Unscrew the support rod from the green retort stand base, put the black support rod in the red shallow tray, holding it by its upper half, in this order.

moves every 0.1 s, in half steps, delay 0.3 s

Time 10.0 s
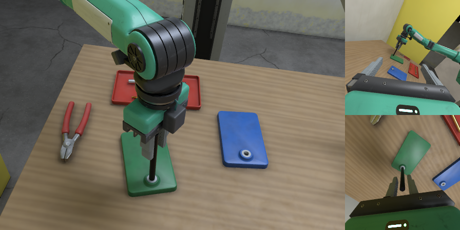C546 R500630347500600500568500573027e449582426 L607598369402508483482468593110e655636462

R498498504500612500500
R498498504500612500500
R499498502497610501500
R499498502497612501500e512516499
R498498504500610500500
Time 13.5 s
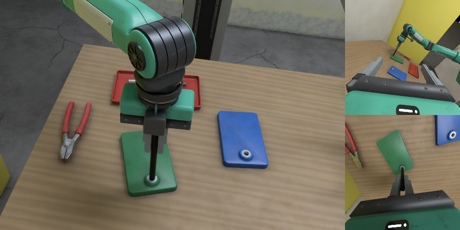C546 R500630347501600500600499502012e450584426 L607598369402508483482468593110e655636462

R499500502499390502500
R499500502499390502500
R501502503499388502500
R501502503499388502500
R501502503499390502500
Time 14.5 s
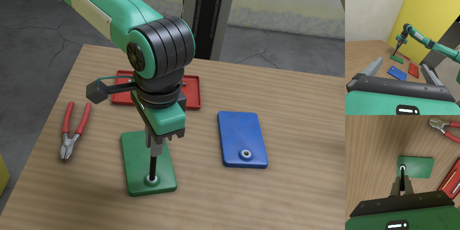C546 R500630347501600500440500580012e449579426 L607598369402508483482468593110e655636462

R500502504499388502500
R500502504499388502500
R498502504499396502500
R498502504500436500500
R498502504500478500500
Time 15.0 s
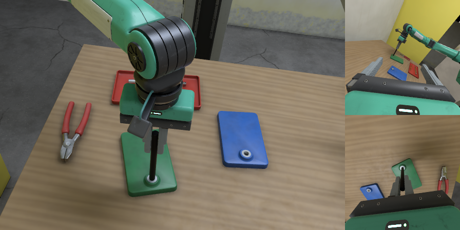C546 R500630347500600500400500498012e448577425 L607598369402508483482468593110e655636462

hold
hold
R498502504500500500514
hold
hold
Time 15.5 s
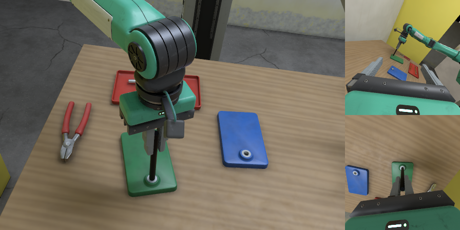C546 R500630347500600500408500460012e448576425 L607598369402508483482468593110e655636462

R498498504
R498498504500508500500
R499498502500548500500
R499498502498588499500
R499498502498606499500
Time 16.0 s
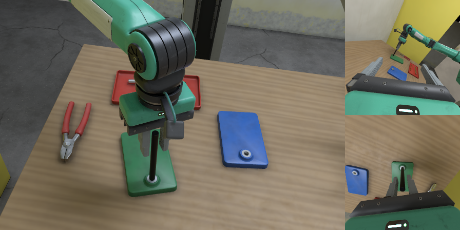C546 R500630347500600501408500462026e448576425 L607598369402508483482468593110e655636462

R498498504500610500500e510516498
R499496502500612500500
R499498502500612500500
R499498502500612500500
R500498504498612499500
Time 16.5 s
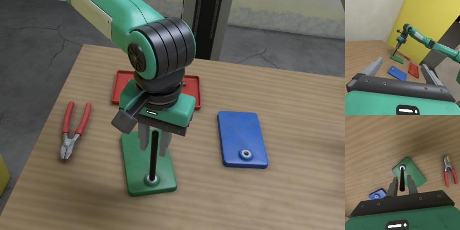C546 R500630347500600500409500543026e448578426 L607598369402508483482468593110e655636462

R500498504498612499500
R499498502500612500500
R499498502500612500500
R499498502498612499500
R498498504498612499500
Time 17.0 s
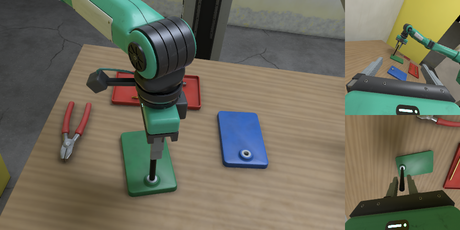C546 R500630347500600500492500600026e448580426 L607598369402508483482468593110e655636462

R498498504500612500500
R499498502500610500500
R499498502500612500500
R499498502500612500500e511514501
R499498502498612499500
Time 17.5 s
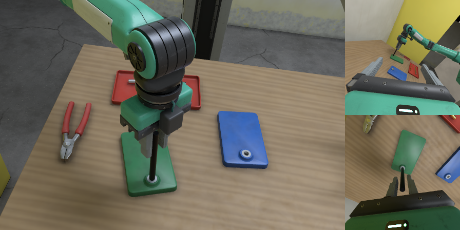C546 R500630347500600500582500557026e449582426 L607598369402508483482468593110e655636462

R500498504498610499500
R498498504500612500500
R499496502500612500500
R499498502500612500500
R499498502500612500500e516518499
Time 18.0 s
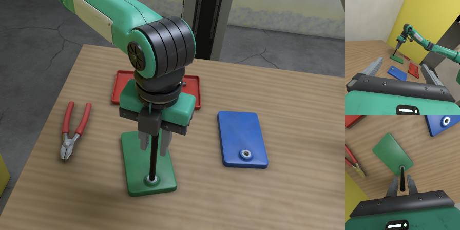C546 R500630347501600500591499458026e450585426 L607598369402508483482468593110e655636462

R498498504500612500500
R499498502500612500500
R499498502500612500500
R501498503500612500500
R498498504498602499500
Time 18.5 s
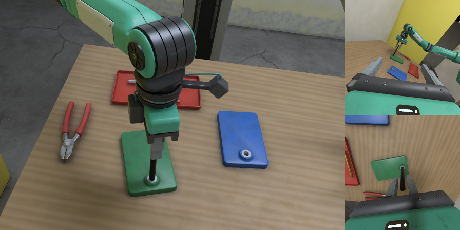C546 R500630347500600500510500400026e452589427 L607598369402508483482468593110e655636462

R498498504498564499500
R498498504500524500500
R499498502
hold
R499498502500498500474
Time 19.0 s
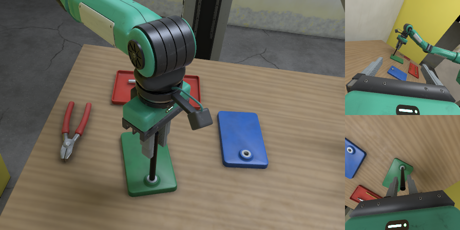C546 R500630347500600500434500425026e453592427 L607598369402508483482468593110e655636462

hold
R498498504500500500500
hold
R498498504500492500500
R498498504500454500500
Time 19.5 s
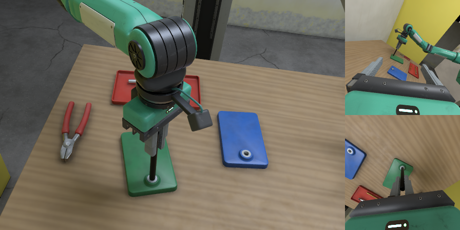C546 R500630347500600500434500425012e454592427 L607598369402508483482468593110e655636462

R498498504500412500500
R498498504499392502500
R498498504499388502500
R498500504499388502500
R498500504499386502500
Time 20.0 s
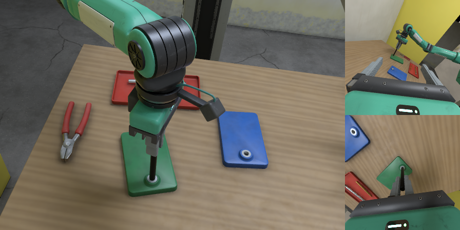C546 R500630347500600500472500404012e453591427 L607598369402508483482468593110e655636462

R498500504499388502500
R498500504499388502500e504496497
R498500504499386502500
R498500504499386502500
R498500504499388502500
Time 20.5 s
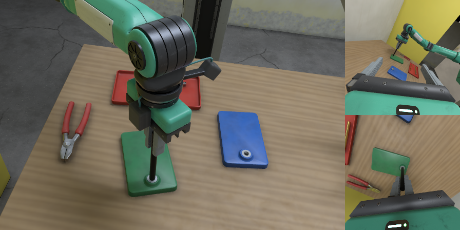C546 R500630347501600500576500435012e451586426 L607598369402508483482468593110e655636462

R498500504499388502500
R498500504499388502500
R498500504499388502500
R498500504500388500500
R498500504500388500500
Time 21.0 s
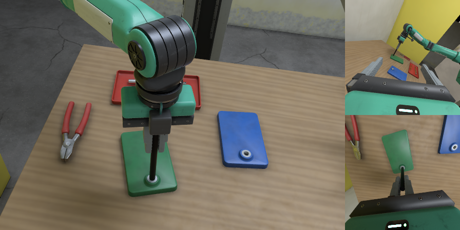C546 R500630347500600500597499523012e450584426 L607598369402508483482468593110e655636462

R498502504499388502500
R498502504499388502500
R498502504500388500500
R498502504499386502500
R498502504499388502500
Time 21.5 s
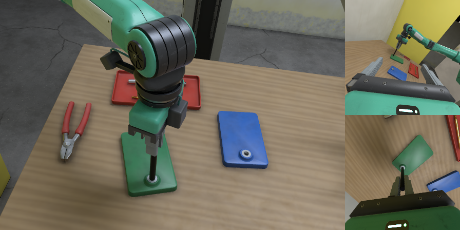C546 R500629347500600500529500596012e449581426 L607598369402508483482468593110e655636462

R498502504499388502500
R498502504499388502500
R498502504499388502500
R498502504499390502500
R498502504499388502500
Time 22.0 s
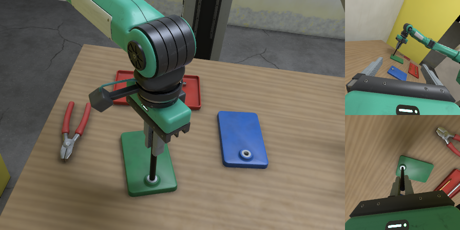C546 R500629347501600500431500573012e448578426 L607598369402508483482468593110e655636462

R498502504499386502500e504504500
R498502504499396502500
R498502504499436502500
R498502504500476500500
hold
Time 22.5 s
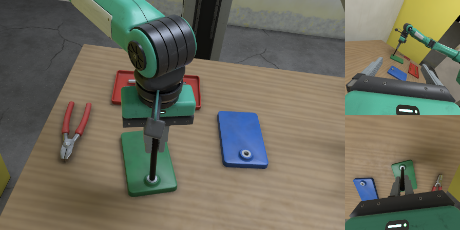C546 R500629347500600500403501478012e448577425 L607598369402508483482468593110e655636462

hold
R497502505500500500514
hold
R498502504
hold
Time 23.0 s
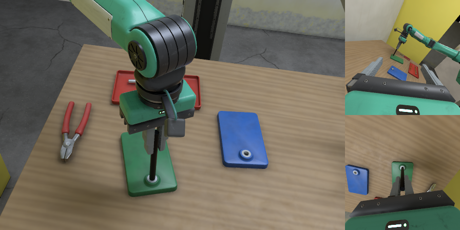C546 R500629347500600500409500459017e448577425 L607598369402508483482468593110e655636462

R499498502500508500500
R499498502500548500500
R499498502500588500500
R499496502498608499500
R499496502497612501500
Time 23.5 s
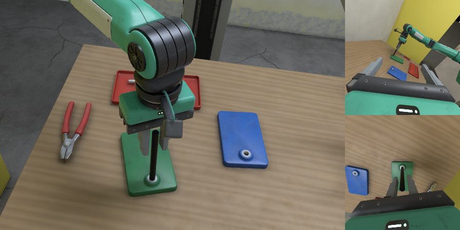C546 R500630347500600501404500473026e448577426 L607598369402508483482468593110e655636462

R499498502500612500500
R501498503500612500500
R499498502500610500500
R498498504498612499500
R498498504498612499500
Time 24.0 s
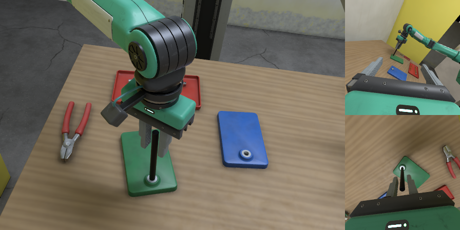C546 R500630347500600500427500568026e448578426 L607598369402508483482468593110e655636462

R498498504498612499500
R499498502500612500500
R499498502500612500500e512514499
R499498502498612499500
R499498502498612499500
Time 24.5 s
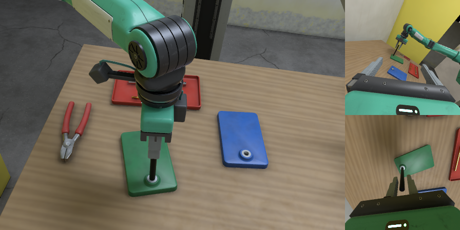C546 R500630347500600500512500599026e448580426 L607598369402508483482468593110e655636462

R499498502500612500500
R501498503500612500500
R501498503498610499500
R499498502498610499500
R496498503500612500500
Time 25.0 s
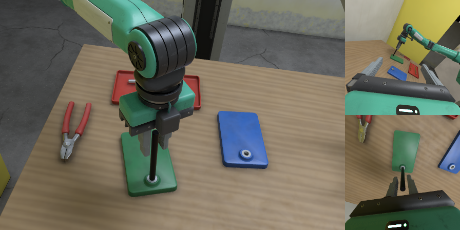C546 R500630347500600500592500539026e449582426 L607598369402508483482468593110e655636462

R498498504500612500500e514518498
R499498502500612500500
R499498502500612500500
R499498502500610500500
R501498503498612499500
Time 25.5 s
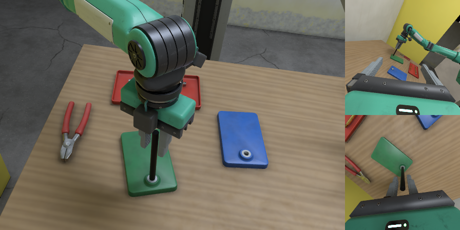C546 R500630347500600500580500440026e450586426 L607598369402508483482468593110e655636462

R499498502498612499500
R499498502500612500500
R498498504500612500500
R500498504500604500500
R499498502500566500500
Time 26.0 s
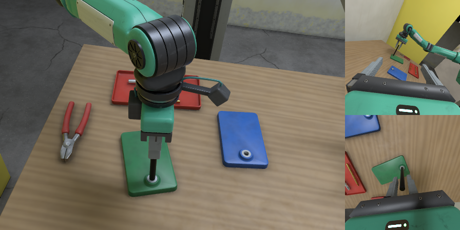C546 R500629347500600500488500401026e452589426 L607598369402508483482468593110e655636462

R499498502500524500500
hold
hold
hold
hold
